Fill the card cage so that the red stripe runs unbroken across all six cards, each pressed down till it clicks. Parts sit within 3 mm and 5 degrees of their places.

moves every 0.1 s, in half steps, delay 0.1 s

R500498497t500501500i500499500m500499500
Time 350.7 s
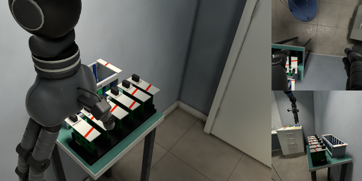C538 R476589316501600500438500421152t500408677i515590678m485590678e539474402

R502500509t500509500i500491500m500491500
R504504525t500512500i500488500m500488500
R507510545t500511499i500489499m500489499
R509514567t500508499i500490499m500490499
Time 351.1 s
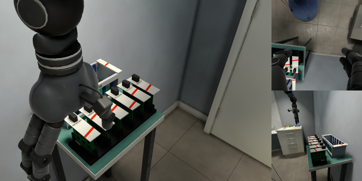C538 R477590322501600500438500421135t500420677i515578678m485578678e541475406

R511516578t500506500i500489500m500489500
R511516583t500506500i500488500m500488500e534508560
R510516581501502502500t500506500i500488500m500488500e537508560
R511514578500502503500t500507500i500488500m500488500e537512560
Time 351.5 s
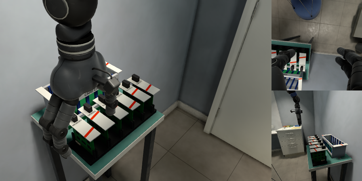C538 R479594339500600499438500422113t500428677i515564678m485564678e548477420

R511516578t500508500i500488500m500488500e537514560
R512516580500502500500t500509500i500488500m500488500e537516557
R511516578500502500500t500509500i500488500m500488500e537518557
R509516579498502501500t500509500i500488500m500488500e539518556
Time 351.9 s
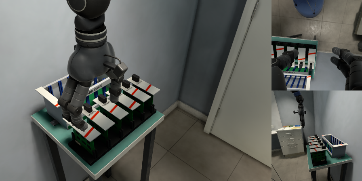C538 R481598357499600498437498422088t500438677i515549678m485549678e556480432

R509516579t500509500i500488500m500488500e541516552
R512516580501502502500t500510500i500488500m500488500e541518549
R511516578501502502500t500510500i500488500m500488500e541518549
R509516579500502503500t500512500i500488500m500488500e541518546
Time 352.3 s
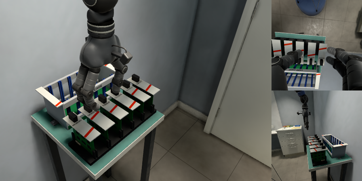C538 R483602375498600497436497423062t500450677i515535678m485535678e566484444

R509516579t500512500i500488500m500488500e543518545
R512516580500502500500t500512500i500495500m500495500e542520543
R511514578500502500500t500512500i500495500m500495500e542520541
R509516579501502502500t500512500i500497500m500497500e540520538
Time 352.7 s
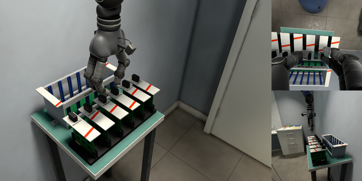C538 R485606393497600496435495424038t500465677i515525678m485525678e575487453

R509516579500502503500t500502500i500499500m500499500e542520538
R510516581t500505498i500494498m500494498
R510526571500502500500t500505500i500499500m500499500
R508544555t500507498i500496499m500496499
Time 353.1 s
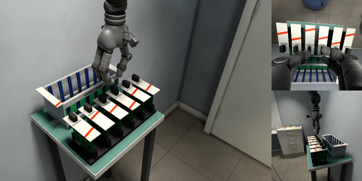C538 R487610410496600495434494425026t500473676i515521677m485521677e583492461

R502550532t500512496i500492497m500492497
R501546512501500502500t500501501i500501501m500501501e497528512
R502530499t500502500i500499500m500499500
Rt500496503i500506502m500506502
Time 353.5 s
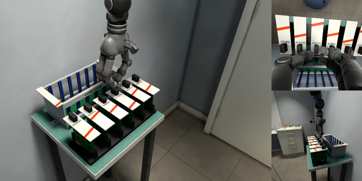C538 R487620415496600495434494425018t500478675i515519677m485519677e583497463

Rt500498501
Ri500503501m500503501
hold
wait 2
R499496496
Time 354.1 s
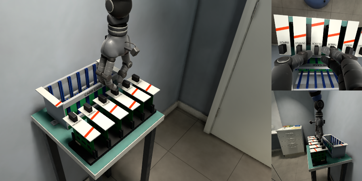C538 R488620415496600495434494425023t500476676i515522678m485522678e583497463

hold
R501496494
hold
hold
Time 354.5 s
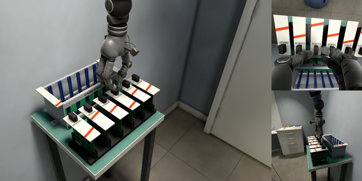C538 R487620414496600495434494425023t500476676i515522678m485522678e583497463

R497510500
R496522501
R497530500
R500526497
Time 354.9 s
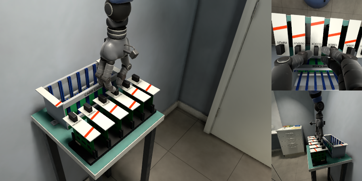C538 R487625415496600495434494425023t500476676i515522678m485522678e582500464

R502514496
hold
R500498497
hold
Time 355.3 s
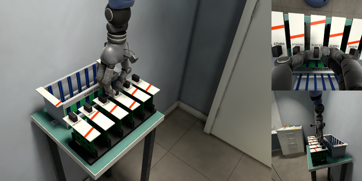C538 R487627415496600495434494425023t500476676i515522678m485522678e581501464

Rt500504500i500496500m500496500
R500500497t500505500i500495500m500495500
R500502497i500495500m500495500
Rt500505500i500495500m500495500
R500500497t500504500i500495500m500495500
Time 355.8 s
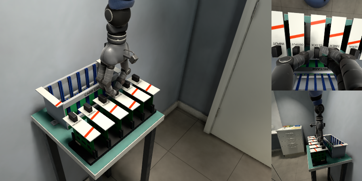C538 R487627415496600495434494425014t500481676i515518678m485518678e581502464

Rt500501500i500499500m500499500
Rt500507497i500494498m500494498
Rt500515493i500488495m500488495
Rt500521490i500484493m500484493
R500496497t500520491
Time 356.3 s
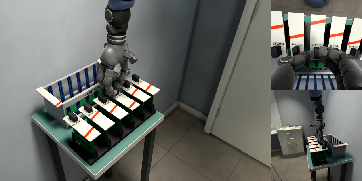C538 R487628415496600495434494425009t500483676i515515678m485515678e581502464

R500482497t500520491i500484493m500484493
R502466496e505480493
R502444496
R499424496
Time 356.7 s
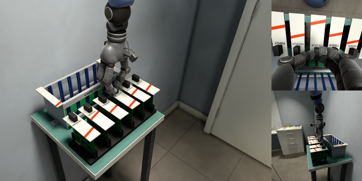C538 R487623415496600495434494425009t500484676i515515678m485515678e583498463

R499404496e519454485
R498392497e520444480
R486388498e510446474
R467394500500502497500e492454468
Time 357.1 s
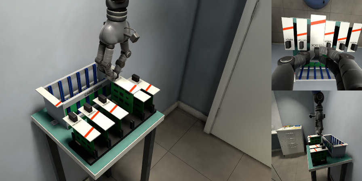C538 R486603415495600496434494425009t500484676i515515678m485515678e587486459

R438414503e465466459
R414438504499500498500e440478453
R398466506e422494449
R394486507e412506447
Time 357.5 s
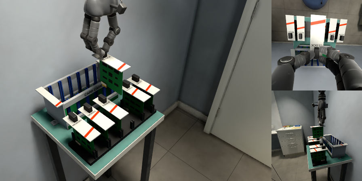C538 R472587416496600495434494425009t500484676i515515678m485515678e576480449

R391496507500500500500e410516444
R391496507e407520440
R389496508e404524433
R392500506e406528429
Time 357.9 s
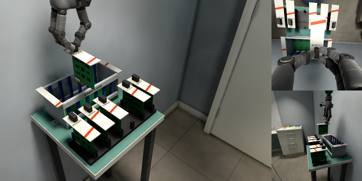C538 R448586418498600494434494425009t500484676i515515678m485515678e557483435

R405518506501502502500e413540438
R425534505e427546453
R457542503501500502500e454544477
R486536501e480532498
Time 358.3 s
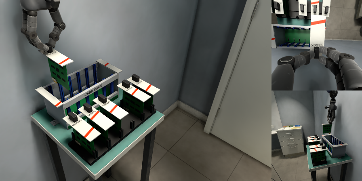C538 R429591420498600494433494426009t500484676i515515678m485515678e542491425

R502520499
hold
hold
hold
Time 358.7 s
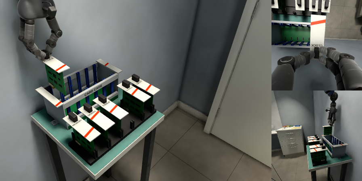C538 R428595420497600494433493426009t500484676i515515678m485515678e542492426

R496506498502500499500
R494510499
R496512498500500497500
R500510497
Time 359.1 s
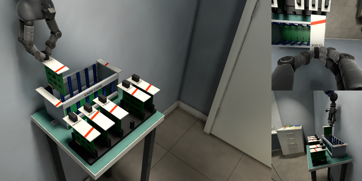C538 R427597420498600495433494426009t500484676i515515678m485515678e540494424

R502508496
R502508496
R502508496
R500508497
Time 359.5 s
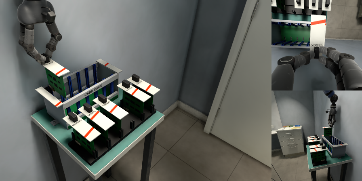C538 R427600420498600495433495426009t500484676i515515678m485515678e540495425

R500504497
hold
hold
hold
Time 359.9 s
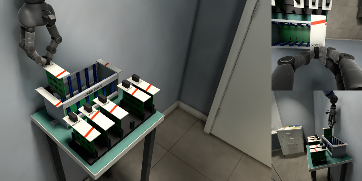C538 R427601420498600495433495426009t500484676i515515678m485515678e540496425

hold
R500508497
R500522497
R500538497
R500550497
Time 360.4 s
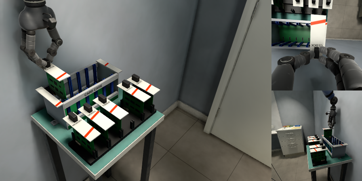C538 R427606420498600495433495426009t500484676i515515678m485515678e539499427

R502558496
R502560496e484538505
R500556497
R500548497
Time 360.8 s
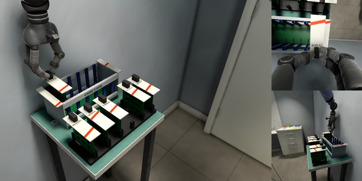C538 R427619420499600495433495426009t500484676i515515678m485515678e537505429

R502538499
R502532499
R499522498
R500518497
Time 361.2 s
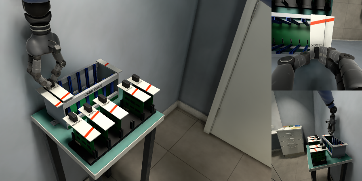C538 R427625420498600495433495426009t500484676i515515677m485515677e537510430

R500524497
R499528498
R499522498
hold
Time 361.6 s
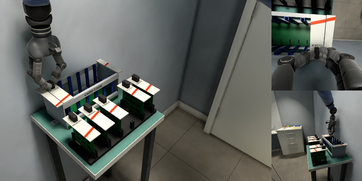C538 R427627420498600495433495426008t500484675i515515677m485515677e536511430

hold
R502506499
R502496499
R502494499
hold
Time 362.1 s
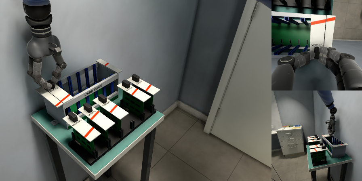C538 R427627420498600494433495426009t500484675i515515677m485515677e536511431

hold
R502498499t500510496i500492497m500492497
Rt500500499i500499500m500499500
Rt500498500i500501500m500501500
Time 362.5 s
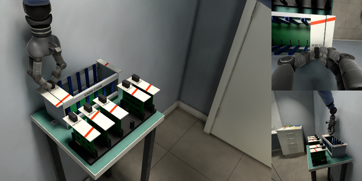C538 R428627420498600494433495426010t500483676i515516678m485516678e537511431

Rt500497500i500502500m500502500
hold
Rt500499500
hold
hold
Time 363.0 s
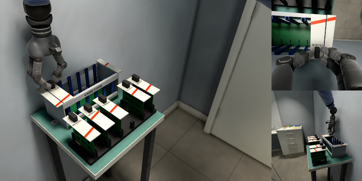C538 R428627420498600494433495426015t500481676i515519678m485519678e537511431

hold
R502496496
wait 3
R500482497t500498500i500502500m500502500
R503466495e499482488
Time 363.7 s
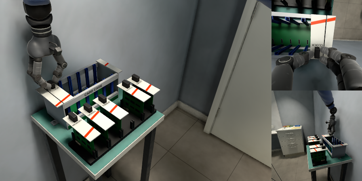C538 R428626420498600494433495426016t500480676i515519678m485519678e537510431

R512448480i500502500
R525444460503500500500t500498500i500502500m500502500
R540460441t500498501
R552484424502500499500
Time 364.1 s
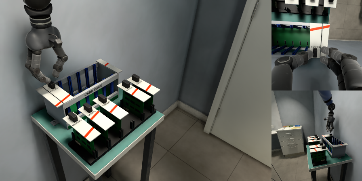C538 R433616413498600496433495426021t500478676i515521678m485521678e542502432

R557498417502500499500i500501500m500501500e517488512
R558500411t500499500e513486507
R559500410502500499500
R558498411502500499500
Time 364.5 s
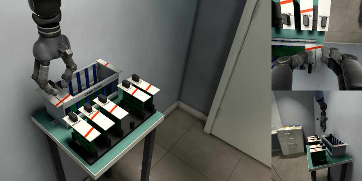C538 R445616395497600498433497426023t500476676i515522678m485522678e546498435

R554504420
R548508429500498497500e496502498
R533518451e492508496
R515524473
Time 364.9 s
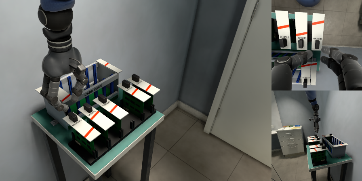C538 R455618381498600499434498425023t500476676i515522678m485522678e546497435

R504518489
R502504496
hold
hold
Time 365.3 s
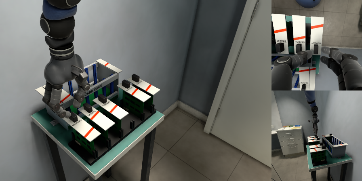C538 R456621380499600498434498425023t500476676i515522678m485522678e546499435

R502510496
R503522498
R502530499
R502526499
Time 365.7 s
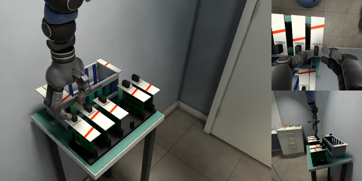C538 R456625380499600498434498425023t500476676i515522678m485522678e545502436

R500514497
hold
hold
R502500496t500504500i500496500m500497500
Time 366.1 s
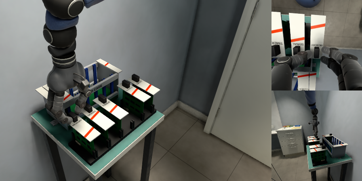C538 R456627380499600498434498425023t500476676i515522678m485522678e544503436

R500502497t500505500i500495500m500496500
R500502497m500496500
Rt500505500i500495500m500496500
Rt500505500i500495500m500496500
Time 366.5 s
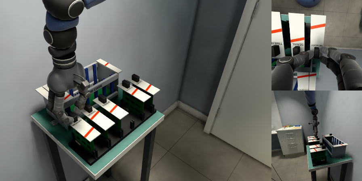C538 R456628380499600498434498425014t500481676i515517678m485518678e544504436

Rt500499500i500499500m500496500
Rt500504498i500497498m500498499
Rt500512495i500491496m500493497
Rt500520491i500486494m500488494
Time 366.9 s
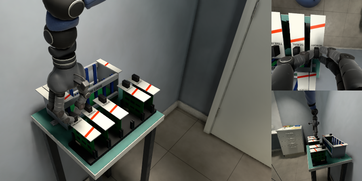C538 R456628380499600498434498425011t500482676i515516678m485516678e544504436

Rt500521491i500484494m500485494
R500490497
R500478497
R500460497e505474491
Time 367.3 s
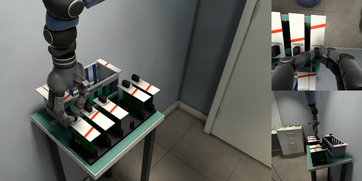C538 R456626380499600498434498425009t500484676i515516678m485516677e545503436

R500442497e509464488
R502422496502500499500
R502406496
R498396501
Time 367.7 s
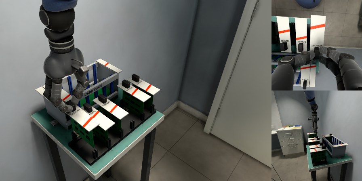C538 R457611380499600499434498425009t500484676i515515678m485516677e548493434

R493392511500500500500e525442483
R487404528497500500500e529426472
R478418553e526438475
R468440573498500501500e514470489
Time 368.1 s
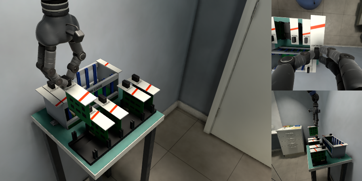C538 R453590386498600498434497425009t500484676i515515678m485516677e555479429

R463468585498502501500e502498499
R459486593e493510501
R459494596498500501500e486518501
R459496593498500501500e482520499
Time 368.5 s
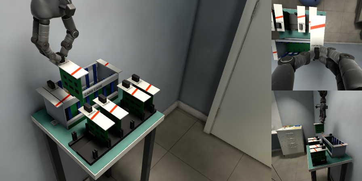C538 R445586406498600495434495425009t500484676i515516678m485516677e555479430

R462496594e477522493
R464506584501500502500e471528492
R471528566e470542501
R481540543e473548511
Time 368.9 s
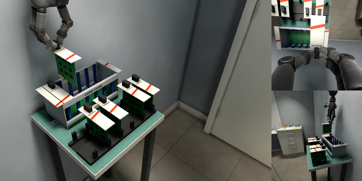C538 R437589425498600494434494426009t500484676i515515678m485516677e550484429

R492538519e483540514
R500524503e489526509
R502508496500500500500e493514501
hold
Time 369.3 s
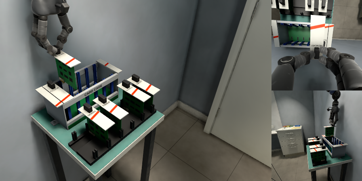C538 R435595428498600494434494425009t500484676i515515678m485516677e549489431

hold
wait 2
R500498497
R500498497
hold
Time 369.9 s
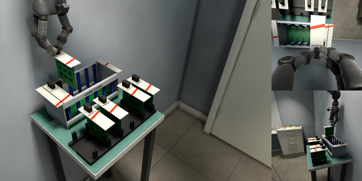C538 R435595428498600494434494426009t500484676i515515678m485516677e548489431

hold
R500504497
R499510498499502498500
R499512498
R499510496
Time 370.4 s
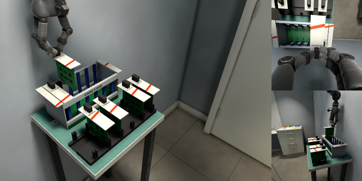C538 R435598428498600494433494426009t500484676i515515678m485516677e547491431

R501508494
R502506496
R500508497
R500508497
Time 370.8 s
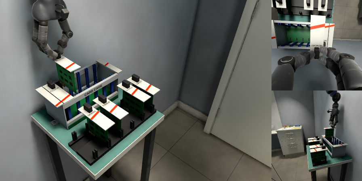C538 R435600428498600494433494426009t500484676i515515678m485516677e547492432

R500506497
hold
hold
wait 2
R500508497
